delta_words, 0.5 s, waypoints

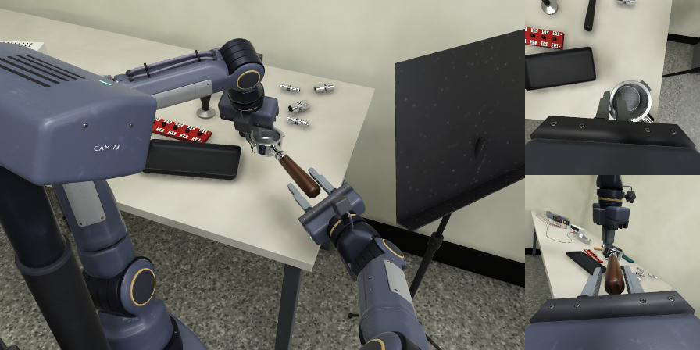R 105 578 638, -48 0 88, 79 -44 43, 40. L 4 572 780, 12 93 35, 95 0 -31, 9. Base. Camera 761, 3 66 75, 100 -4 0

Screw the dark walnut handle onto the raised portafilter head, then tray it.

R left 1 up 1 tipaway 30 tipright 55 L up 2 tipaway 0 close 9 B500500500
